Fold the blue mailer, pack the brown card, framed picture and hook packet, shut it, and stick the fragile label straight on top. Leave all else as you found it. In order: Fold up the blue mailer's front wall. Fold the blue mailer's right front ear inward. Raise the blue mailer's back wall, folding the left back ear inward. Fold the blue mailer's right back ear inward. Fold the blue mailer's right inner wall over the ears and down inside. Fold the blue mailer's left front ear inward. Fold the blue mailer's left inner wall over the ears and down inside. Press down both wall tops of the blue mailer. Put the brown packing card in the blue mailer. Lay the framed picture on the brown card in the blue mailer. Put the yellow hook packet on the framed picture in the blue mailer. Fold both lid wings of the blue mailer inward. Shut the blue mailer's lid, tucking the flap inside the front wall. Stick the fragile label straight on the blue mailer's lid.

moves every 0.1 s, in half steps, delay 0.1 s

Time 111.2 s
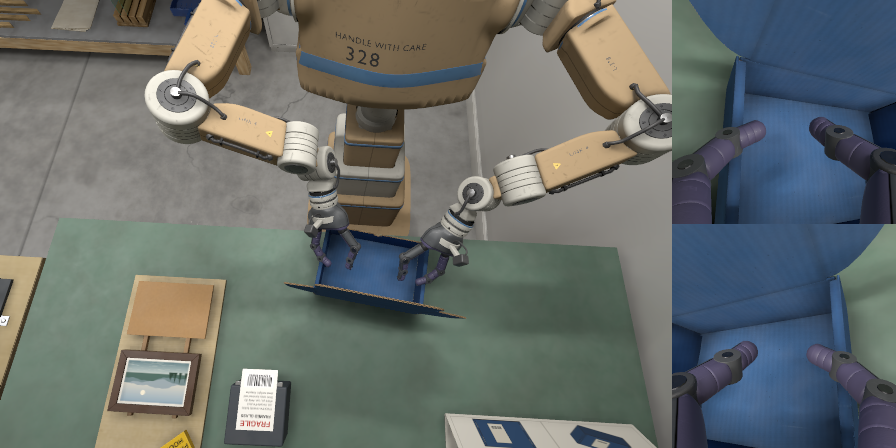C574 R499687283519567428412544517038t500471646i500526646e434617334 L542688275456566439412456516033t500528646i500478645e624618326

R501492502 L496496505i500484504
R501490502 L498492504i500484503
R499488503 L499490503
R499478505500500507500i500499500 L504478502499500494500
R494462506503500521500 L507460503498500480500i500494500e470450488
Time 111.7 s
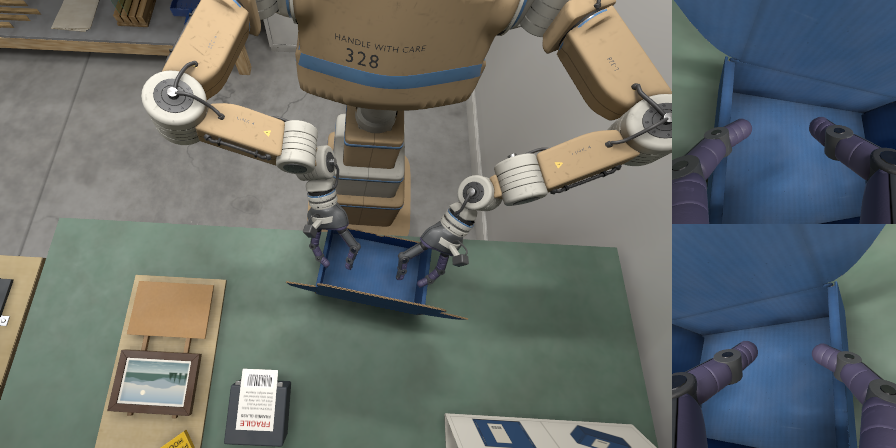C574 R499686283519567428412544517042t500471646i500530647e434616334 L541686275456567440412456516046t500528646i500465649e624617326

R491462505504500523500 L505460504497500479500i500503499
R493476504 L502478503i500509498
L499492503i500510498
Li500508498
hold
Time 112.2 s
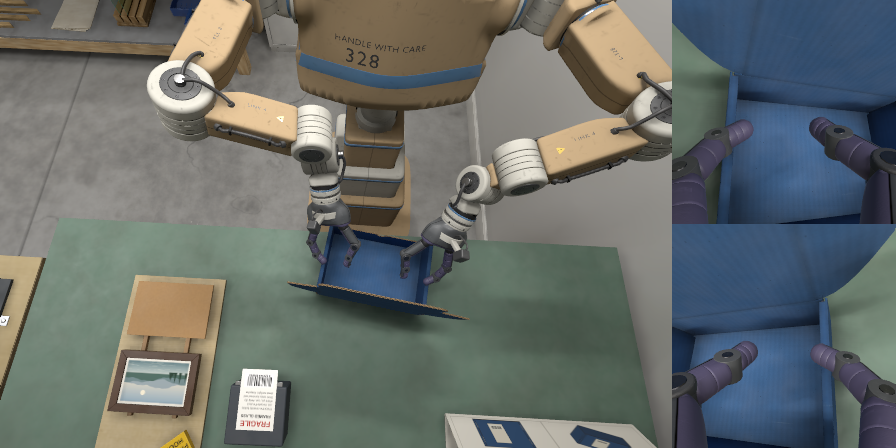C574 R498680284512570430408534518041t500471646i500529647e440609333 L542680275463570439408465517042t500528646i500469647e620609325

hold
R478500522512520488500t500493500i500507499e495488503 L523490514504500495500
R455502541522540475500t500481500i500519499e485472506 L547482528513500490500
R438502549528550469500t500470501i500530500e469462514 L571476541519500484500
R427504541530552468500t500464500i500537500e446466523 L583474549522500482500
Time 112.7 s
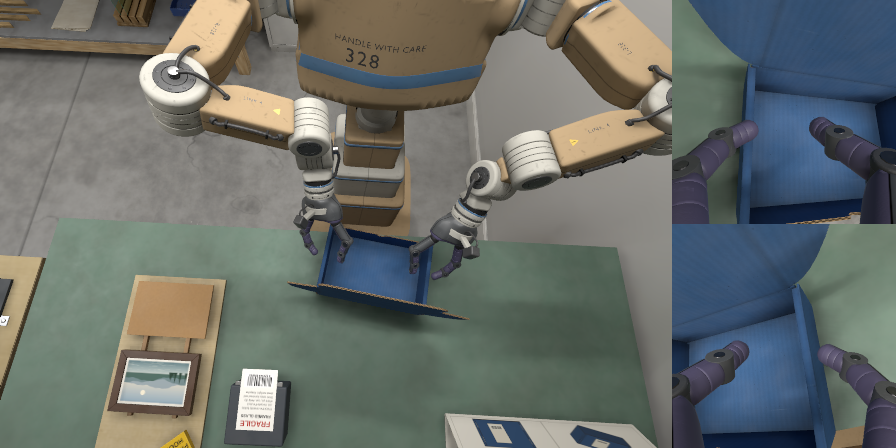C574 R492681289508576435417542538062t500460646i500539647e438606333 L549678278466575443406469515039t500528646i500472646e622605326

R408502529533552469500t500471500i500529500 L594470553525498480500
R391502521533552469500t500486500i500518499 L602466558529498478500
R377500513531550470500t500495500 L605466559530498475500
R377500508529548471500t500496499 L602468558529500478500
R378500505528546472500t500497499 L594472553527500479500
